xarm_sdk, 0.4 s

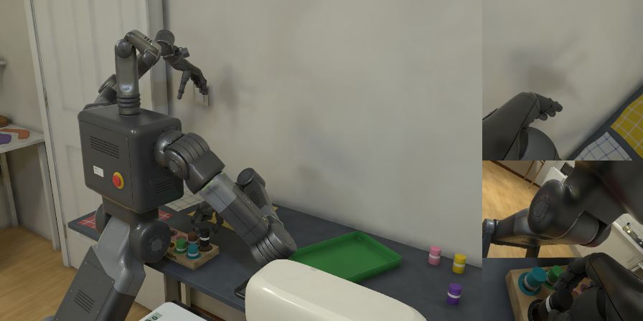R 159 -126 83, -19 16 -97, -73 63 25, 25, tips 15 27 124, 23 66 125, 6 68 125, -10 43 56, -22 42 51. L 419 202 445, 0 0 -100, -99 10 0, 96, tips 15 12 123, 21 -106 124, 4 -106 125, -13 -107 122, -28 -104 102. Base. Camera -760 -1121 831, 69 63 -35, 67 -74 0
right.set_servo_cartesian([159.0, -126.3, 82.5, 165.6, 0.0, -130.8])
right.set_gripper_position(224)
right.move_thumb(14.5, 26.8, 124.3)
right.move_index(23.3, 65.9, 124.8)
right.move_middle(5.8, 68.2, 124.8)
right.move_ring(-10.3, 43.1, 56.0)
right.move_little(-22.0, 42.1, 51.1)
left.set_servo_cartesian([418.5, 202.1, 444.5, 180.0, -0.1, -95.8])
left.set_gripper_position(850)
left.move_thumb(15.1, 12.0, 123.1)
left.move_index(21.1, -105.7, 124.2)
left.move_middle(4.0, -106.2, 125.3)
left.move_ring(-12.5, -106.9, 121.6)
left.move_little(-28.1, -104.4, 102.2)
base.move(0.0, 0.0, 0.0)

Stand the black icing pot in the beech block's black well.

right.set_servo_cartesian([159.0, -127.6, 81.1, 166.1, -0.2, -130.8])
right.set_gripper_position(92)
right.move_thumb(15.2, 42.9, 120.1)
right.move_index(22.4, 59.4, 123.0)
right.move_middle(5.7, 60.6, 122.1)
right.move_ring(-10.6, 42.6, 55.6)
right.move_little(-21.4, 41.3, 51.4)
left.set_servo_cartesian([418.5, 202.3, 444.5, 179.9, -0.1, -95.8])
